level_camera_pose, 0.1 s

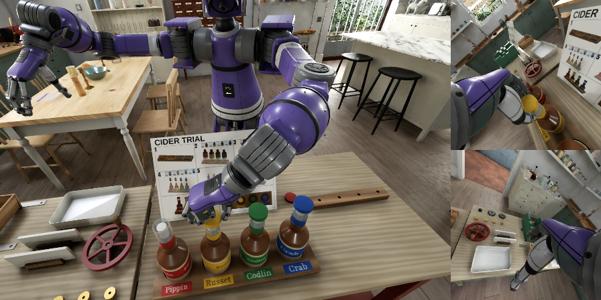R -518 233 537, 0 100 0, -36 0 -93, 96, tips 15 -12 123, 21 106 124, 4 106 125, -13 107 122. L -47 399 261, 0 100 -1, 100 0 2, 41, tips 16 -18 125, 25 -74 125, 6 -74 126, -10 -43 56. Base. Camera 643, -2 62 78, 100 4 0
R370558384500600500464500407096t500500500i500500500m500500500r500500500 L488600315500600499600500502041t500500500i500500500m500500500r500500500 B500500500

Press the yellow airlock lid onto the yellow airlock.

L488600315500600500600500502045t500502500i500499500m500499500
